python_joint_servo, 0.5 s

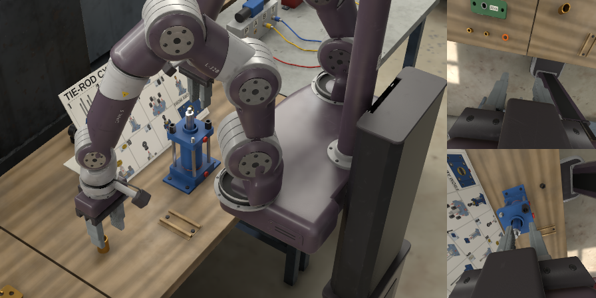R joints -15 22 29 106 0 23 111, 393 -102 252, 0 0 -100, -99 12 0, 28. L joints 45 2 34 118 0 26 -45, 255 385 303, 0 0 -100, 0 -100 0, 46. Torso joints 885. Base. Camera -432 974 1321, 42 -60 -67, -82 -57 0
right.servo_j([-0.253, 0.381, 0.501, 1.849, -0.002, 0.409, 1.945])
right.gripper.move(0.028)
left.servo_j([0.789, 0.027, 0.601, 2.062, 0.001, 0.446, -0.791])
left.gripper.move(0.046)
torso.move(0.885)
base.move(0.000, 0.000, 0.000)

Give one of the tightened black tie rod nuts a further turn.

right.servo_j([-0.331, 0.531, 0.423, 1.640, -0.001, 0.552, 1.155])
left.servo_j([0.790, 0.025, 0.601, 2.064, 0.002, 0.445, -0.793])
